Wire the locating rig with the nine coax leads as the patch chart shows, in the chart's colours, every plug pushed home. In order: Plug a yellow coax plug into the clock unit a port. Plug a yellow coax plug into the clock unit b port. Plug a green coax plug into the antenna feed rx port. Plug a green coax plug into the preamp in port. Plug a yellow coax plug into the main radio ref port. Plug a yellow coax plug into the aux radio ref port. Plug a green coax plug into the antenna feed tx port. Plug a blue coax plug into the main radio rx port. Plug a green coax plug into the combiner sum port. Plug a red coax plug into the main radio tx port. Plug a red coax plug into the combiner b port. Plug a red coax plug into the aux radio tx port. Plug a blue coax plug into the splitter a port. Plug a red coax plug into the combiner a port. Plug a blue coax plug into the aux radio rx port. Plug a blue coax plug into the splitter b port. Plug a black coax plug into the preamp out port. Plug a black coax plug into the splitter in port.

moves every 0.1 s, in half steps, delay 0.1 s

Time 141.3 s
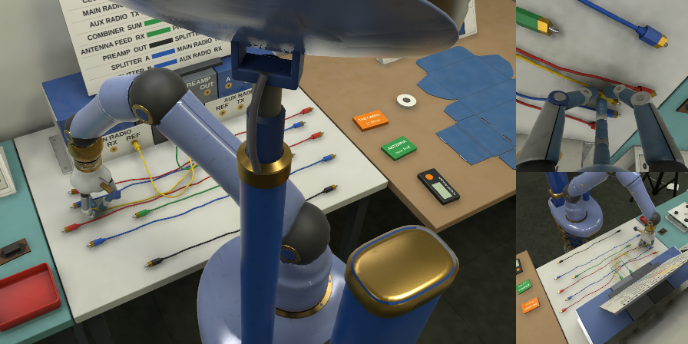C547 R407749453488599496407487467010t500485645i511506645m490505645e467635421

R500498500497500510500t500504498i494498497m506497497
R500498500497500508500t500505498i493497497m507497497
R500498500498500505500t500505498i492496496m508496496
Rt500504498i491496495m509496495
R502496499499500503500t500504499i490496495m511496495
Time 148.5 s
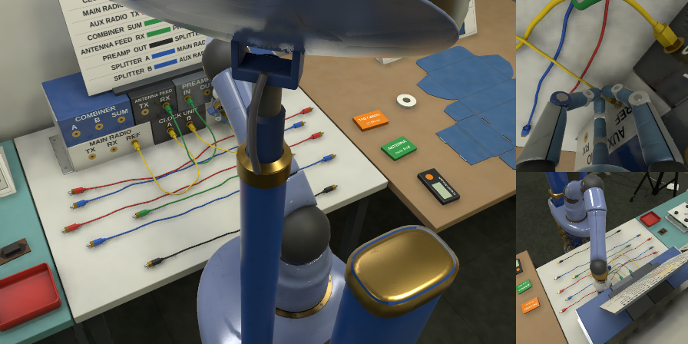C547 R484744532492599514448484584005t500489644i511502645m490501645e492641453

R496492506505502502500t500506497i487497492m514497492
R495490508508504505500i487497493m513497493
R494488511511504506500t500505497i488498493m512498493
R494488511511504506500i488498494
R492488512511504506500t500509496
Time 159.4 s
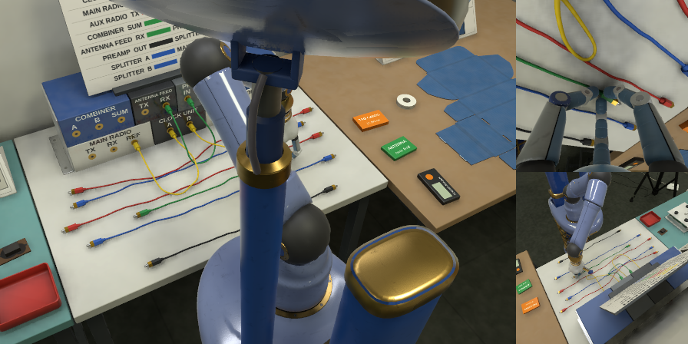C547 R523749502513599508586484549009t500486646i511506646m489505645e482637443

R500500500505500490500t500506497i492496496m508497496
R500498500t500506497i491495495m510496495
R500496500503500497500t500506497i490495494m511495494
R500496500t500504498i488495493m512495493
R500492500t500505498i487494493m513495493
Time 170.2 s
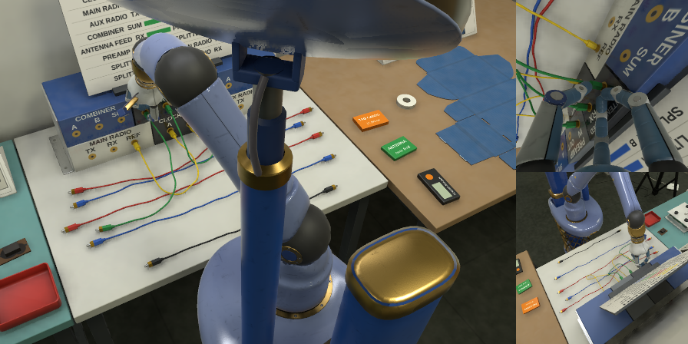C547 R434715507478589539456455578011t500474650i507503644m494502644e477623417

R505486492t500516494i500501500m499501500
R509476479503494501500t500509496i506504502m493505502
R508476465499486498500t500493501i510507503m489507503
R499482458494476496500t500491502i509506502m490506502e521480483
R486492454492470495500i506504501m494504501
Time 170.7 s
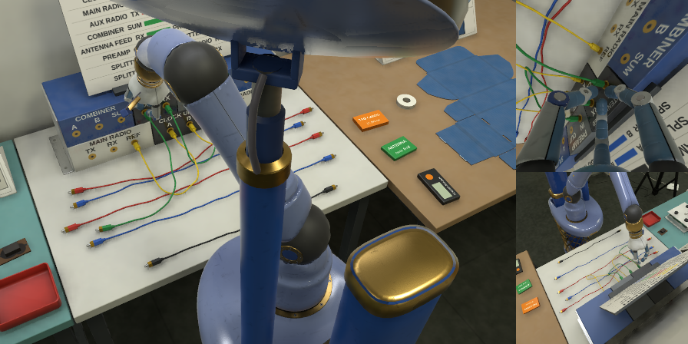C547 R435710502475589538450455574017t500483646i514508646m486508646e482619413

R476504454491466493500t500498500
R470510456493464492500
R463516459493462492500
R461518461491464493500
R462520463493464492500
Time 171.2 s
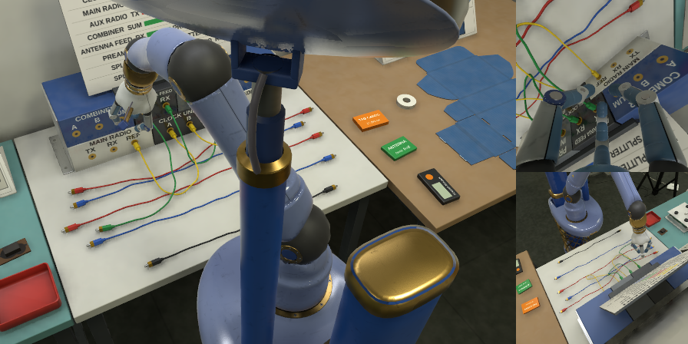C547 R428712489472593523425464556025t500480647i518510647m482510647e484618413

R460520464495464491500
R458520465495464491500
R458522465494464490500
R459524467494462490500
R457524467496462491500
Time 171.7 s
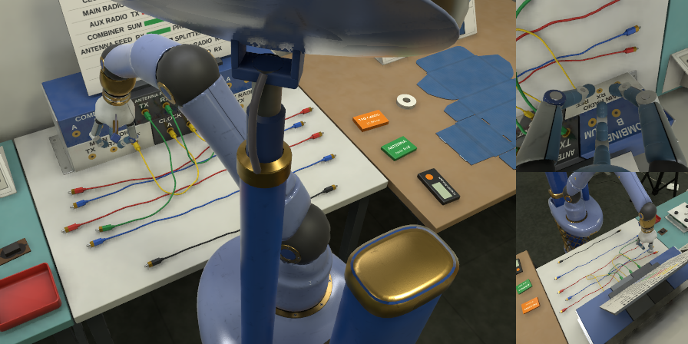C547 R417718479475597509408474529025t500479647i518510647m482510647e478622416

R458526469498464490500
R458526469498464490500
R458528469498464490500
R458528469498464490500e464536501
R456528470501464491500e463538497
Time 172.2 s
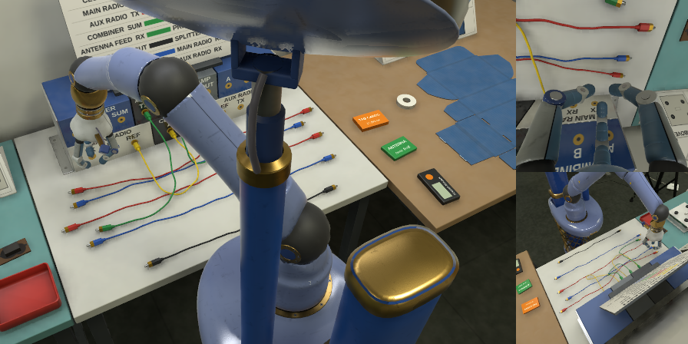C547 R404726469485599499401485492025t500479647i518510647m482510647e468632419

R456530470501464491500
R459532473501464491500
R462532474503464490500
R466532474503468492500
R473530480504474494500
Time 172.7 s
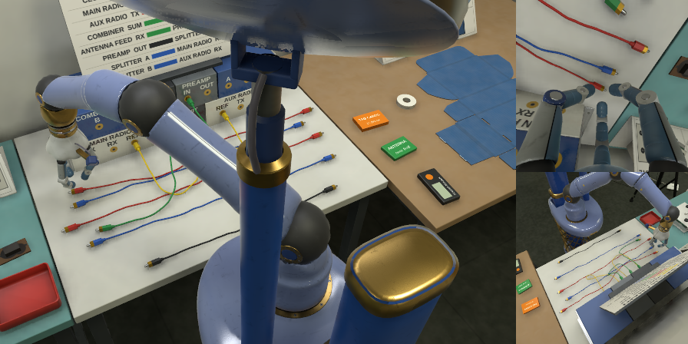C547 R395734462494600497407493463025t500479646i518510647m482510647e460641419

R483522489502480495500
R492514495501488497500
R497506499
R499502498
hold
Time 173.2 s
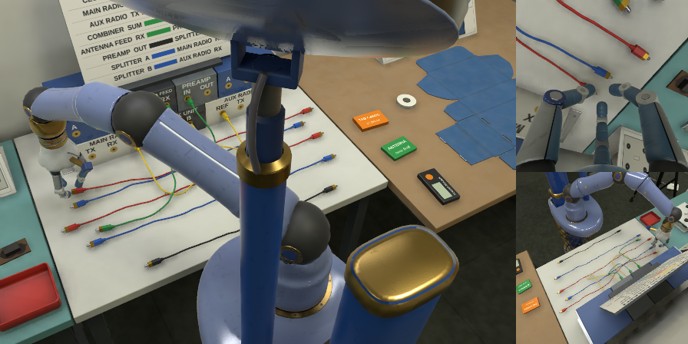C547 R391738460497600498413497451025t500479647i518510647m482510647e456647419

hold
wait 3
R514516497
R528534494
R529538493
R521534494
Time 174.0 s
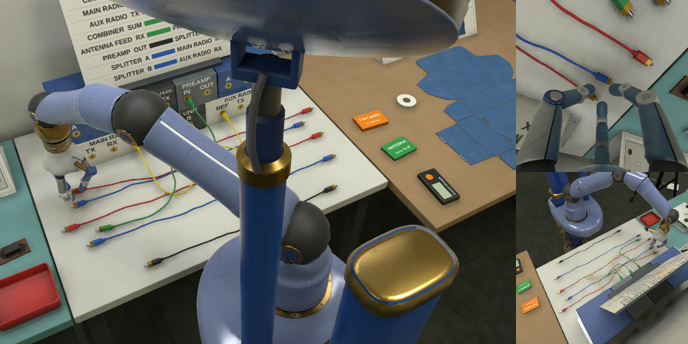C547 R394742459497600498413497451025t500479646i518510647m482510647e457646419

R512528498
R504520499
R500512500
R500508500
hold
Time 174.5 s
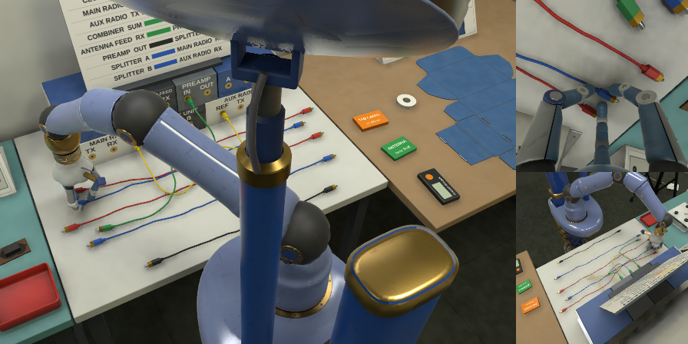C547 R397749459497600498413497451025t500480646i518510647m482510647e456647419

hold
R503504501t500502501i497498500m502499500
Rt500504500i495497500m504498500
R503502501t500504500m504498500
R503504501t500505500i495497500m504497500
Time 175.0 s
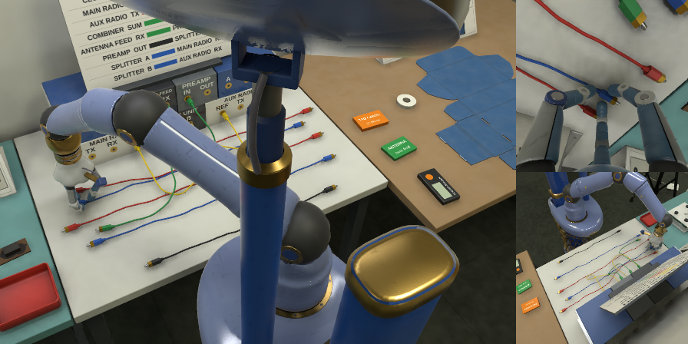C547 R397749459497600499413497451021t500482646i516509647m484509647e457647419

Ri500500499m504497500
Rt500499500m505497500
Rt500504498i493496497m505498497
Rt500506497i489494496m507496496
R499504498497500503500
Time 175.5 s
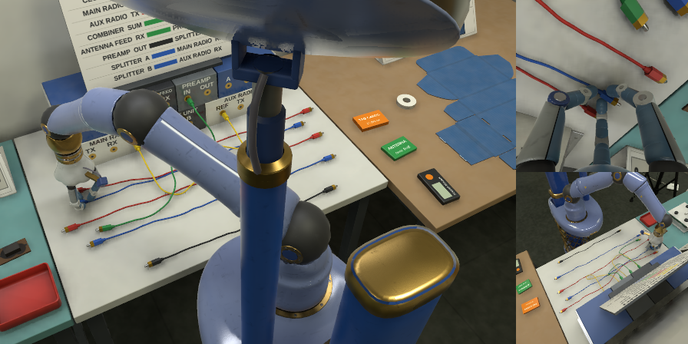C547 R398749459497600499413497451014t500484646i513507646m488506646e457647419

R500504500497500508500
R500502500495500510500
R500502500494500511500
R500502500493500509500
R500500500495500508500m506499497
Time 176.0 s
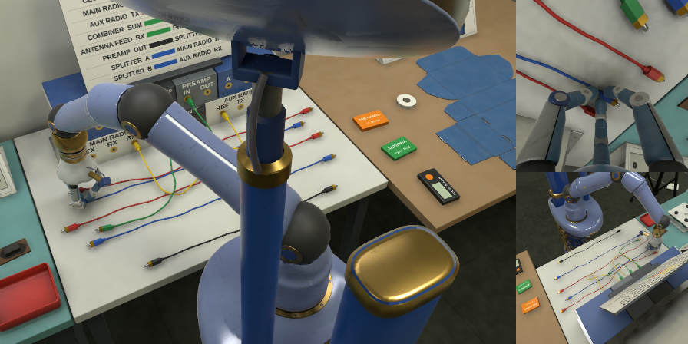C547 R398749459491600496413490451010t500485646i511505646m488504646e459644421

R500500500495500510500
R500500500494500511500
R502500499495500508500t500504499m507498497
R500498500496500506500t500505498i492497496m508498496
Rt500506498i491496495m509497496
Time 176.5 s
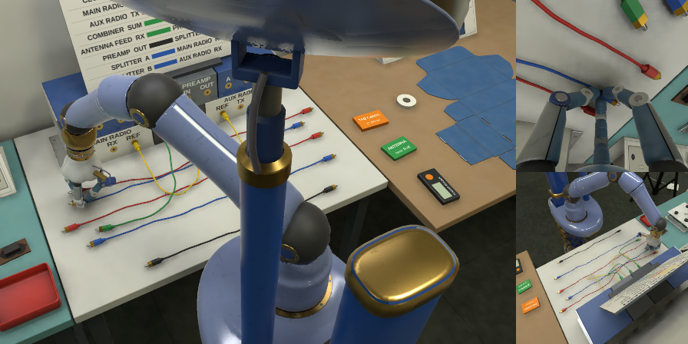C547 R398749459483598491414481452008t500487645i510505646m489504646e462642425

R500496500t500504498i492496496
R500490500t500503499i490496495m510497495
R502484499500502500500i489496494m511497494e501492491
R504476500500508500500i489496494e503486486
R507470502500514500500t500503498
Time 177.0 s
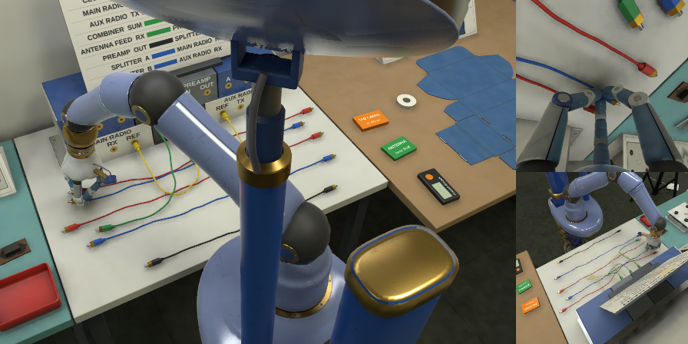C547 R398746459482598490414479453005t500491644i510503646m489503645e464640424

R510466503500524500500
R514466503501532497500
R522476507501536497500t500504498i488496494m511496494
R529486508501538497500t500505497i487495492m513495493
R530492512501538497500t500507497i485494491m514495492
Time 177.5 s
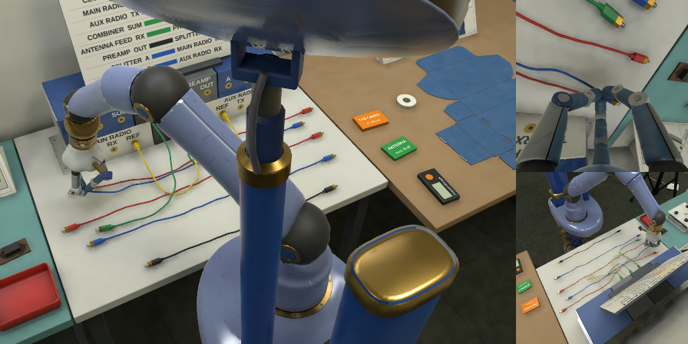C547 R401739460481598495405480474005t500491644i510503646m489503645e466634420

R533496513501536497500t500507496m515494491
R533500517499536498500
R531500520499538498500
R530498523501538497500
R527498524501538497500
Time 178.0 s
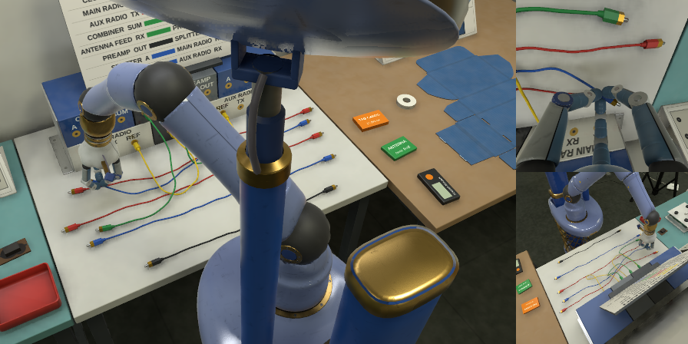C547 R410738464482598501402482509004t500491644i510503645m489503645e469630417

R524500527499538498500
R519500531499536498500
R513500534501536497500e484512493
R509500533501538497500e481516495
R503500535501538497500e483520500
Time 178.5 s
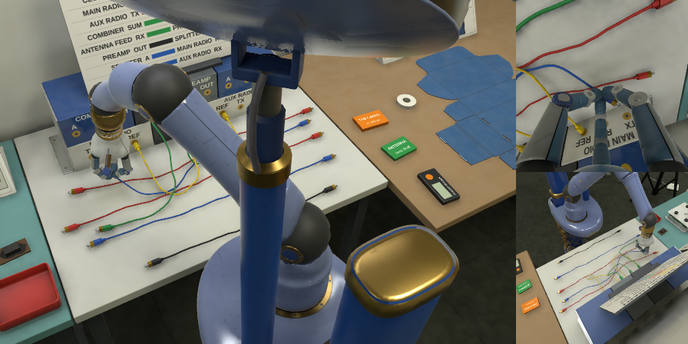C547 R416738473486599508412484545004t500491644i510503645m489503645e466632415

R497500537500538500500e482524503
R493506533500536500500
R492512529500536500500
R490518525502536499500
R491522521501534497500
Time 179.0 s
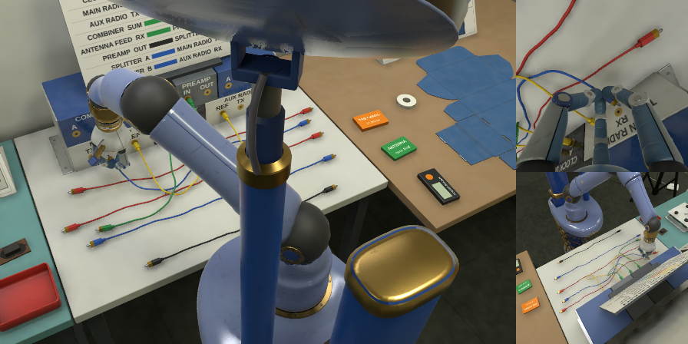C547 R415739482489599511431485571004t500491644i510503645m489503645e462638417

R492522518500530500500
R495520515500524500500
R497510510500514500500
hold
hold
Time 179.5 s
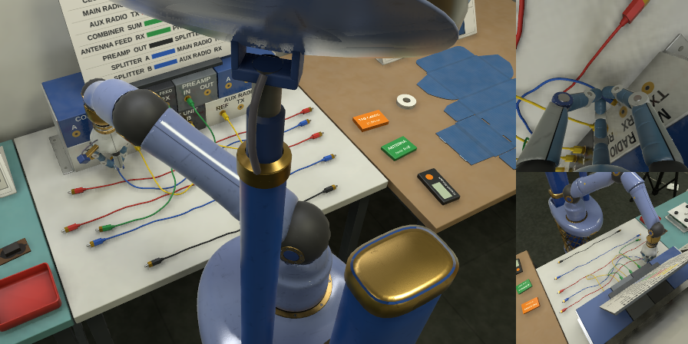C547 R413744486494599512450486586004t500491644i510503645m489503645e457646418

R500500500501500502500
hold
hold
hold
R506500510499498498500
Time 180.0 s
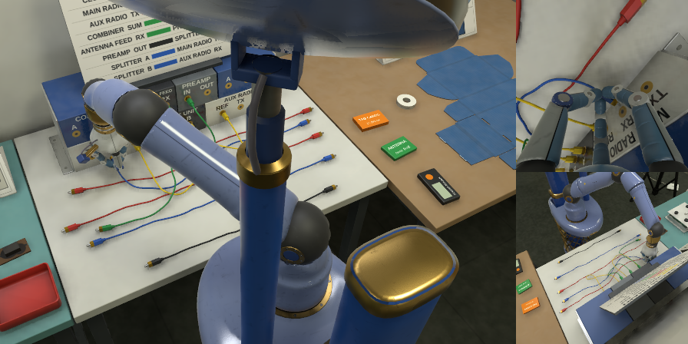C547 R413745486493599513451485586004t500491644i510503645m489503645e457646418

R512502521497496499500
R508504521
R501502514
R497500508
R497498508
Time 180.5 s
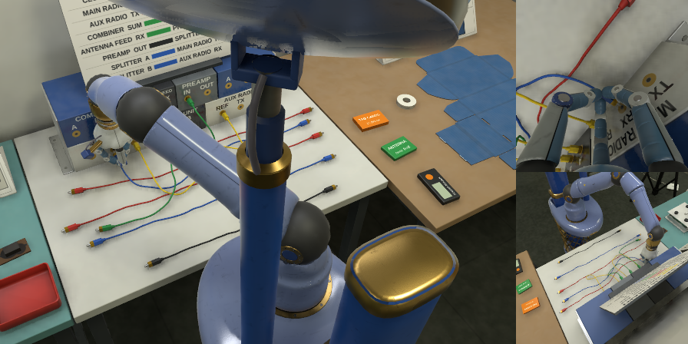C547 R414745490493599511449487585004t500491644i510503645m489503645e457647422

R498494507503500501500
R498492505
R497492503503500503500t500506497i486495492m513496493
R498492505505500502500t500507496i485494491m515495491
hold
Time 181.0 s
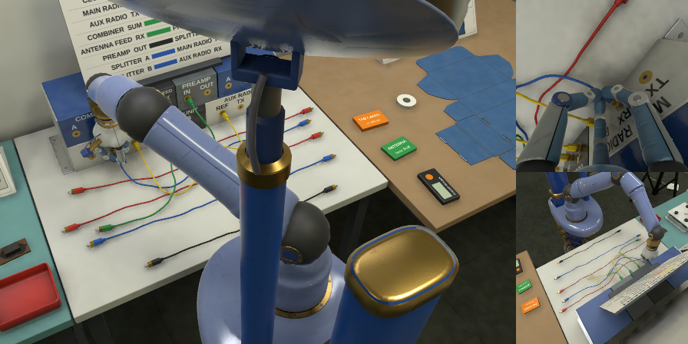C547 R414744491492599513449485585004t500491644i510502645m489502645e458647422

Rt500508496i484494491
hold
hold
R496494506503500503500t500508496i485495491m515496492
R495492508508502505500t500507497i486496492m514497493
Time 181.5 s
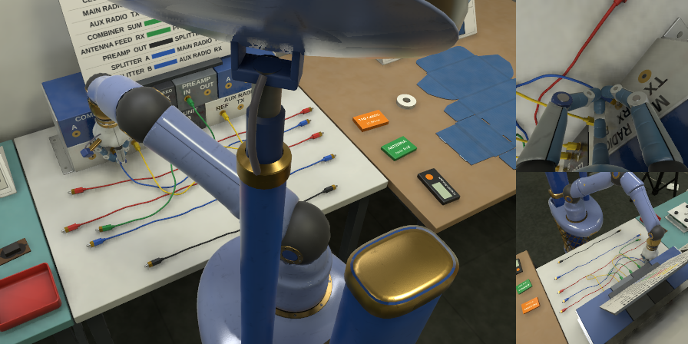C547 R414744491492599514449484585005t500490644i510502646m489502645e458647421

R495488510511502506500
R494488513511502506500
R494488513511502506500i486497493m514498493
R494490513511502506500i488499494
R495490510511500506500
